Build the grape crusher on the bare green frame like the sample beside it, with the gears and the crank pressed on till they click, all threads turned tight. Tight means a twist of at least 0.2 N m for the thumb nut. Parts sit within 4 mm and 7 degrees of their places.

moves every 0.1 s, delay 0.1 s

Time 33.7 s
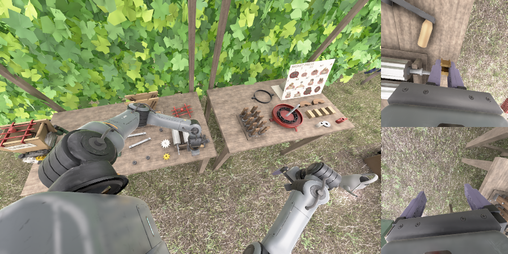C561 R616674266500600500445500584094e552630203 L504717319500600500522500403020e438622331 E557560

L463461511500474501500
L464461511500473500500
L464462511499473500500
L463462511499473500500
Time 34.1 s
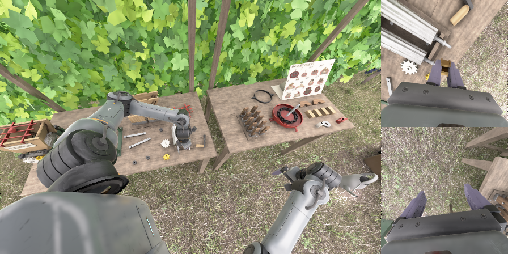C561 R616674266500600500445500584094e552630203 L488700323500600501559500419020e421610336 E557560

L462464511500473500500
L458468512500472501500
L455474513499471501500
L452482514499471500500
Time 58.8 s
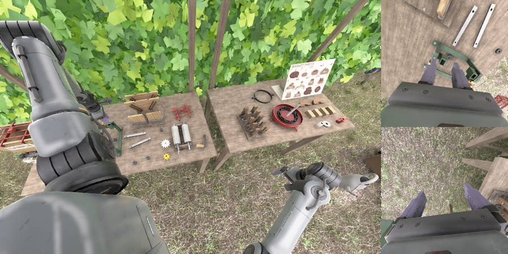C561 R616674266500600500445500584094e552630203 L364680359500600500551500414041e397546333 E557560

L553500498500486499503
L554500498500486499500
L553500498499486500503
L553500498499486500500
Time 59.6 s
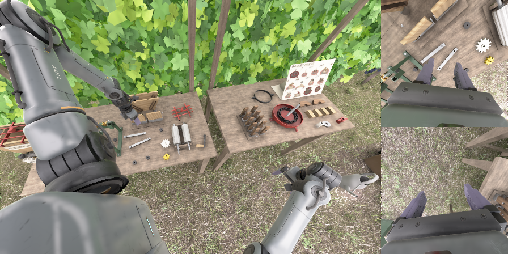C561 R616674266500600500445500584094e552630203 L411679357500600500583500444053e400539332 E557560

L554501498500486500503
L554503498500486500500
L553506498500486500503
L552510498500486500500
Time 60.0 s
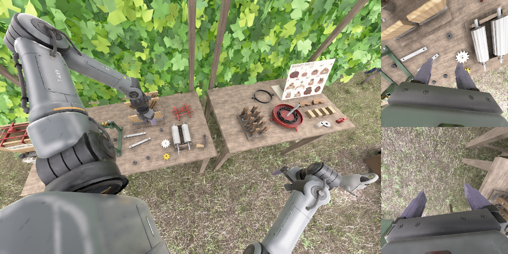C561 R616674266500600500445500584094e552630203 L435680357500600500593500463059e400546335 E557560

L551515498500485500503
L549520498500485500500
L548523498500486500503
L547525498500486500500
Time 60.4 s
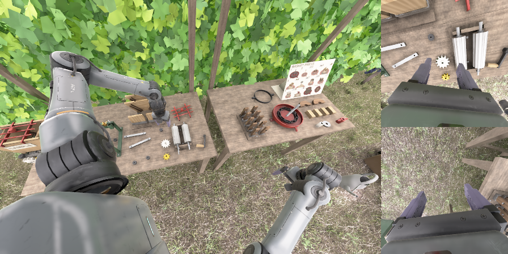C561 R616674266500600500445500584094e552630203 L457687356500600500599500485065e400570338 E557560

L546527498500486500503
L546528498500486500500
L547527497500486500503
L546526497501486500500
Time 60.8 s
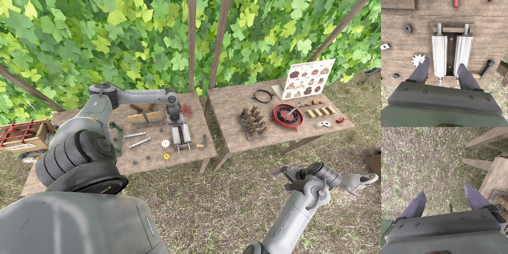C561 R616674266500600500445500584094e552630203 L475698356500600500600500504068e410600337 E557560

L537524498501489500500
L523521499500493500500
L510515500
L502507500
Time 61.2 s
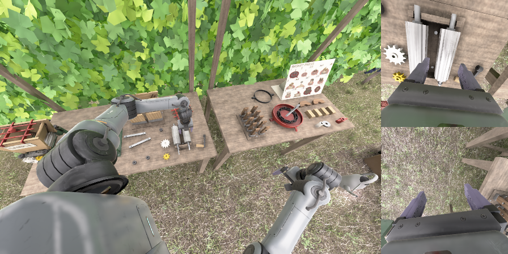C561 R616673266500600500445500584094e552630203 L491709355500600499598500521071e425614334 E557560

hold
L499500501
hold
L500500500
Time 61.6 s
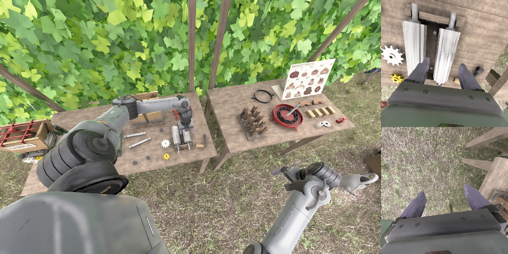C561 R616674266500600500445500584094e552630203 L491710355500600500598500521071e426615334 E557560

hold
hold
L500508500
L500516500500499500495
L500519499
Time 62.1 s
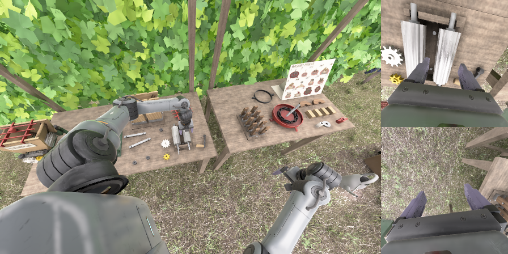C561 R616674266500600500445500584094e552630203 L491712355500600500598500521071e426616334 E557560

L499518499500500500489
L499516500
L500513500
L500508499
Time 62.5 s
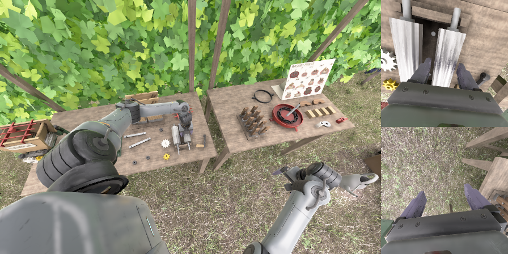C561 R616674266500600500445500584094e552630203 L491720355500600499598500522060e429619332 E557560

L500503500
hold
L500499500501500500460
L500500500501500500460
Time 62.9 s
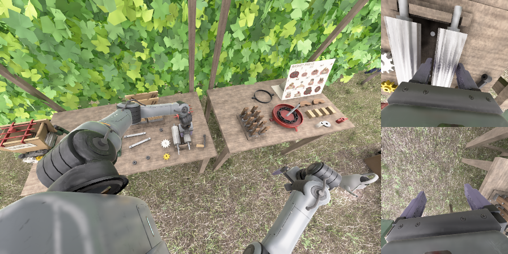C561 R616674266500600500445500584094e552630203 L491721355500600500598500522060e429620332 E557560

L500500500500500500460
L500500500500500500490
L500500500500500500490
L500500500500500500490
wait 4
L497487500
L491473499
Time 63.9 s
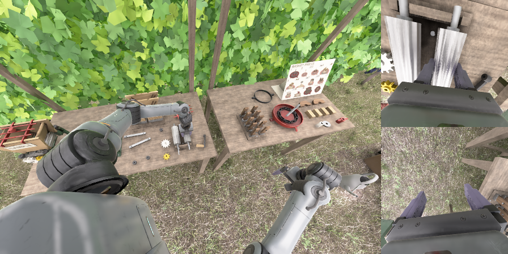C561 R616674266500600500445500584094e552630203 L491721355500600500598500522049e429620332 E557560

L476463499
L465459499
L458459498
L458460497
